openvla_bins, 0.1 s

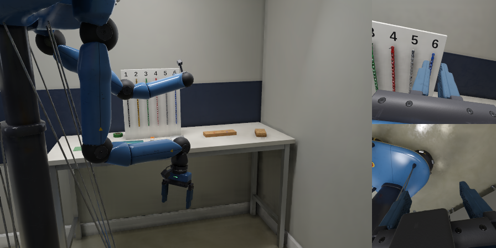R -38 308 1131, -8 99 12, 92 12 -38, 94. L -44 -276 1671, -21 -21 95, 98 -7 20, 20. Base. Camera 1283, -2 -97 -23

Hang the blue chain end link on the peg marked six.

done
